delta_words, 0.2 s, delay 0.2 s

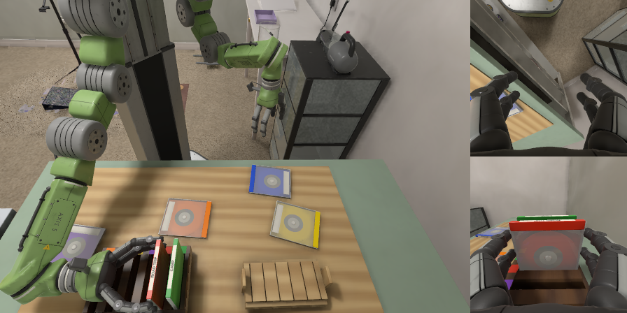R -152 557 157, 100 0 4, 4 0 -100, 111, tips 18 -65 146, 18 62 146, -18 62 147, -18 -65 146. L 144 577 683, 9 99 -6, 62 -1 79, 100, tips 18 59 147, 18 -58 147, -18 -59 147, -18 59 147. Base. Camera 662, 3 75 67, 100 -4 0

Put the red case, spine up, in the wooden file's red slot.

R down 1 tipaway 0 open 10t500494500i500506500m500505500r500494500 L right 0 tipaway 0 open 1t500500500i500500500m500500500r500500500 B500500500
